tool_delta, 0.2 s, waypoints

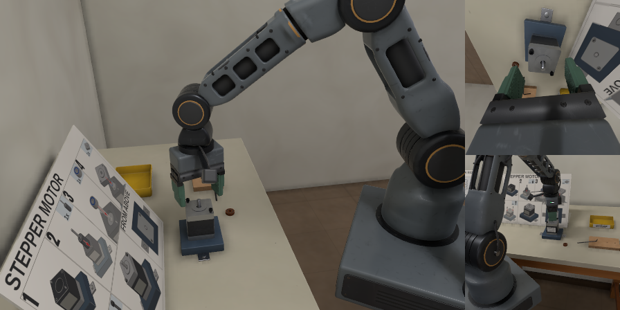R -72 436 661, 0 100 -1, -88 0 -48, 73. Base. Camera 560, 0 47 88, 100 1 0

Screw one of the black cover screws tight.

R511494495500500450460 B500500500
